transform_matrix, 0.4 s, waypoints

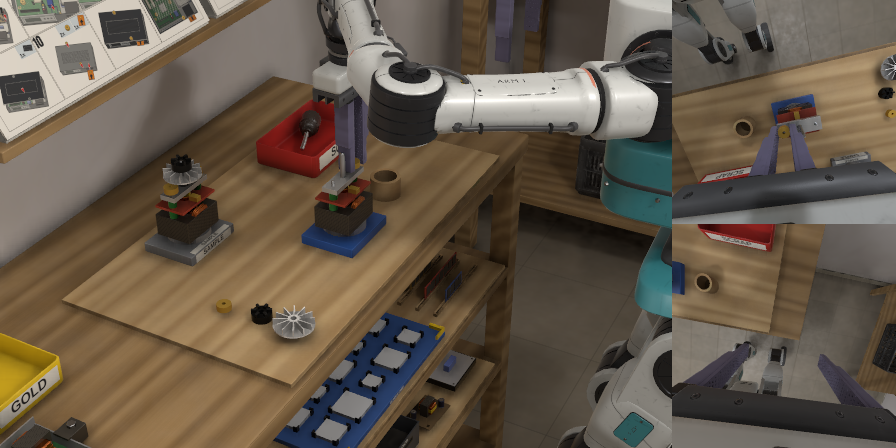R 355 -153 205, 0 0 -100, 0 -100 0, 128. L 484 203 126, 0 0 -100, 12 99 0, 21. Base. Camera -199 1517 955, 40 -74 -54, -89 -46 -3
right matrix: 1.000 -0.001 0.000 0.355 -0.001 -1.000 0.000 -0.153 0.000 0.000 -1.000 0.205; gripper: 0.128
left matrix: -0.993 0.116 0.000 0.484 0.116 0.993 -0.001 0.203 0.000 -0.001 -1.000 0.126; gripper: 0.021
base: 0.000 0.000 0.000

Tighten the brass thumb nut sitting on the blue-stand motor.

left matrix: -0.925 0.381 0.000 0.484 0.381 0.925 -0.002 0.203 0.000 -0.002 -1.000 0.127; gripper: 0.036
